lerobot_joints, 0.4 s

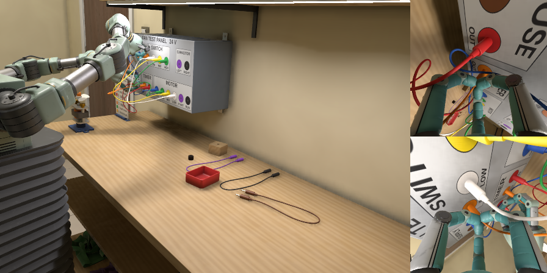R joints 110 -2 -80 46 -133 76 61, 745 71 361, 78 25 -58, -60 57 -56, 1, tips 0 -4 129, 8 6 133, -9 6 133. L joints 94 31 -84 71 -104 46 34, 756 101 221, 69 -53 -50, 70 31 64, 2, tips 0 3 128, 9 -7 132, -10 -7 132. Torso joints 240. Base. Camera -404 -1156 533, 77 56 -31, 60 -80 5
{"right_j1.pos": 110.0, "right_j2.pos": -1.9, "right_j3.pos": -79.8, "right_j4.pos": 46.1, "right_j5.pos": -132.8, "right_j6.pos": 75.8, "right_j7.pos": 60.7, "right_grip.pos": 1, "right_thumb_x.pos": 0.0, "right_thumb_y.pos": -4.3, "right_thumb_z.pos": 129.1, "right_index_x.pos": 8.4, "right_index_y.pos": 6.2, "right_index_z.pos": 133.2, "right_middle_x.pos": -8.9, "right_middle_y.pos": 5.6, "right_middle_z.pos": 133.4, "left_j1.pos": 94.3, "left_j2.pos": 30.7, "left_j3.pos": -83.9, "left_j4.pos": 70.6, "left_j5.pos": -104.3, "left_j6.pos": 45.5, "left_j7.pos": 34.1, "left_grip.pos": 1, "left_thumb_x.pos": 0.0, "left_thumb_y.pos": 3.4, "left_thumb_z.pos": 127.8, "left_index_x.pos": 8.7, "left_index_y.pos": -7.2, "left_index_z.pos": 131.9, "left_middle_x.pos": -9.6, "left_middle_y.pos": -7.5, "left_middle_z.pos": 131.6, "t1.pos": 240.3, "forward.pos": 0.0, "left.pos": 0.0, "turn_left.pos": 0.0}

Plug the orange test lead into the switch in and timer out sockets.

{"right_j1.pos": 109.8, "right_j2.pos": -1.8, "right_j3.pos": -79.9, "right_j4.pos": 45.7, "right_j5.pos": -133.2, "right_j6.pos": 75.4, "right_j7.pos": 60.8, "right_grip.pos": 0, "right_thumb_x.pos": 0.0, "right_thumb_y.pos": -5.8, "right_thumb_z.pos": 128.6, "right_index_x.pos": -0.1, "right_index_y.pos": -0.3, "right_index_z.pos": 125.7, "right_middle_x.pos": -0.4, "right_middle_y.pos": 0.1, "right_middle_z.pos": 125.9, "left_j1.pos": 94.1, "left_j2.pos": 30.2, "left_j3.pos": -83.8, "left_j4.pos": 69.9, "left_j5.pos": -104.4, "left_j6.pos": 45.0, "left_j7.pos": 34.1, "left_grip.pos": 0, "left_thumb_x.pos": 0.0, "left_thumb_y.pos": 5.4, "left_thumb_z.pos": 128.3, "left_index_x.pos": 1.2, "left_index_y.pos": -0.7, "left_index_z.pos": 125.4, "left_middle_x.pos": -2.6, "left_middle_y.pos": -1.0, "left_middle_z.pos": 125.6, "t1.pos": 240.4, "forward.pos": 0.2, "left.pos": 0.0, "turn_left.pos": 0.0}
